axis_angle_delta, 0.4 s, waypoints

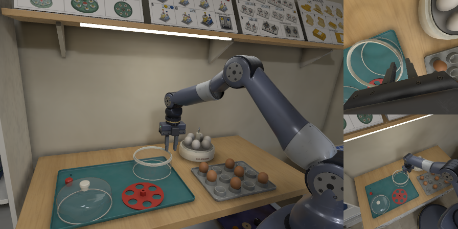R 655 43 104, 1 0 -100, -32 -95 0, 28. Base. Camera -52 612 540, 75 -59 -29, -60 -79 7

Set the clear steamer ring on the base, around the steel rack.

position: -0.1 0.0 -2.9; rotation: -0.14 0.99 -0.07 0.1
base: 0.0 0.0 0.0
